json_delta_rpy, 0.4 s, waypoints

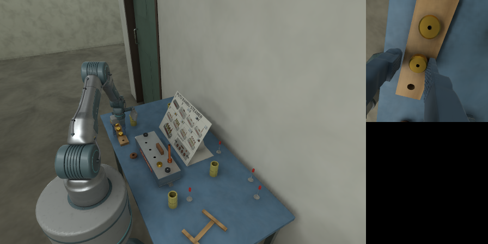R 298 549 34, 0 0 -100, 100 1 0, 44. Base. Camera 87 -681 1009, 38 70 -60, 88 -47 1

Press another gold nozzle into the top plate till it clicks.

{"arm": {"position": {"x": -0.2, "y": -0.1, "z": 0.0}, "rotation": {"roll": -0.1, "pitch": -0.4, "yaw": 0.0}, "grip": 0.00}}
